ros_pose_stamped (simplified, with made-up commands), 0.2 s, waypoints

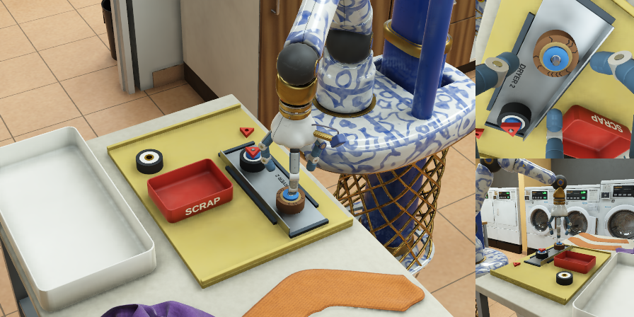R 430 278 107, 0 -1 -100, 100 -6 0, 73, tips 0 -44 146, 39 22 147, -39 22 147. Camera 1166 1216 1107, -42 -65 -63, -84 55 0
pose: {position: {x: 0.4296, y: 0.2780, z: 0.1071}, orientation: {x: 0.727, y: 0.687, z: -0.004, w: 0.002}}
gripper: {position: 0.0728}
thumb: {thumb_x: 0.0000, thumb_y: -0.0443, thumb_z: 0.1462}
index: {index_x: 0.0385, index_y: 0.0222, index_z: 0.1469}
middle: {middle_x: -0.0386, middle_y: 0.0220, middle_z: 0.1467}

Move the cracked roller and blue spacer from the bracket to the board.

pose: {position: {x: 0.4297, y: 0.2781, z: 0.0909}, orientation: {x: 0.727, y: 0.687, z: -0.004, w: 0.002}}
gripper: {position: 0.0725}
thumb: {thumb_x: 0.0000, thumb_y: -0.0442, thumb_z: 0.1467}
index: {index_x: 0.0384, index_y: 0.0221, index_z: 0.1469}
middle: {middle_x: -0.0385, middle_y: 0.0219, middle_z: 0.1468}
